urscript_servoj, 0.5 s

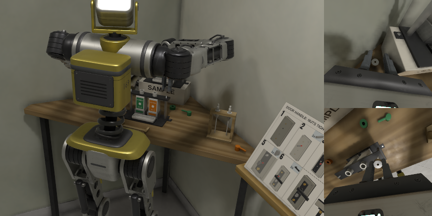R joints 88 25 -101 93 88 -79 -95, 452 -75 171, 0 1 -100, -30 -95 -1, 22. L joints 59 22 -91 45 3 -8 -100, 697 175 51, 82 -24 -52, -28 -96 0, 32. Torso joints 475. Base. Camera -1036 -500 848, 85 26 -45, 31 -95 5
servoj([1.5409, 0.4378, -1.7546, 1.6189, 1.5354, -1.3701, -1.6511]) # right
rq_move(204) # right
servoj([1.0324, 0.3884, -1.5938, 0.7792, 0.0476, -0.1451, -1.7454]) # left
rq_move(180) # left
set_torso([0.475])
set_base([0.000, 0.000, 0.0000])

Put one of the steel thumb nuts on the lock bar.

servoj([1.5183, 0.4333, -1.7633, 1.6079, 1.5163, -1.3527, -1.6535]) # right
rq_move(227) # right
servoj([1.0282, 0.3897, -1.5844, 0.7824, 0.0393, -0.1495, -1.7460]) # left
set_base([0.000, 0.000, -0.0002])
